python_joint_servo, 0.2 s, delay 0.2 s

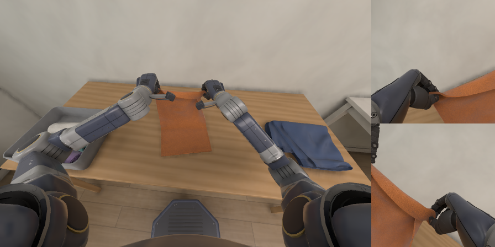R joints 39 46 -66 107 7 -56 43, 605 -96 1031, 57 18 -80, 80 9 59, 1, tips 14 44 122, 22 59 125, 5 59 125, -13 54 122, -28 56 109. L joints 43 70 -80 113 8 -73 72, 586 130 1075, 59 -6 -80, -80 -8 -59, 0, tips 16 -39 125, 22 -50 126, 4 -51 127, -13 -47 122, -27 -49 109. Torso joints 569. Base. Head 0 52. Camera 109 0 1424, 62 0 -79, 0 -100 0
right.servo_j([0.682, 0.805, -1.157, 1.861, 0.129, -0.981, 0.745])
right.gripper.move(0.001)
right.move_thumb(0.014, 0.044, 0.122)
right.move_index(0.022, 0.059, 0.125)
right.move_middle(0.005, 0.059, 0.125)
right.move_ring(-0.013, 0.054, 0.122)
right.move_little(-0.028, 0.056, 0.109)
left.servo_j([0.756, 1.216, -1.395, 1.977, 0.147, -1.273, 1.249])
left.gripper.move(0.000)
left.move_thumb(0.016, -0.039, 0.125)
left.move_index(0.022, -0.050, 0.126)
left.move_middle(0.004, -0.051, 0.127)
left.move_ring(-0.013, -0.047, 0.122)
left.move_little(-0.027, -0.049, 0.109)
torso.move(0.569)
base.move(0.000, 0.000, 0.000)
head.move(-0.002, 0.902)

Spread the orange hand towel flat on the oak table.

right.servo_j([0.741, 0.729, -1.189, 1.979, 0.072, -1.051, 0.738])
right.gripper.move(0.000)
right.move_thumb(0.018, 0.063, 0.112)
right.move_index(0.020, 0.046, 0.120)
right.move_middle(0.005, 0.051, 0.122)
left.servo_j([0.786, 1.209, -1.415, 2.060, 0.147, -1.301, 1.252])
left.move_thumb(0.018, -0.069, 0.111)
left.move_index(0.019, -0.031, 0.118)
left.move_middle(0.005, -0.040, 0.121)
left.move_ring(-0.013, -0.048, 0.122)
base.move(0.025, -0.010, 0.028)
head.move(0.000, 0.902)
